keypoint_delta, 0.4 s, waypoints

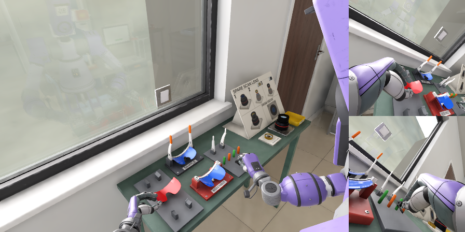R 268 707 750, -16 58 80, -11 -81 57, 0, tips 15 41 124, 16 55 126, 6 44 67, -10 42 60. L -104 643 499, 70 42 57, 63 0 -78, 16, tips 15 -31 124, 23 -62 125, 6 -62 125, -10 -40 66. Base. Camera 759, -3 51 86, 100 6 0

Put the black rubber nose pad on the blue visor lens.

R507514493503472522490472513t502506498i501494498m500500499r500500500 L501500500502499497497499504t500500500m500500500r500500500 B500500500
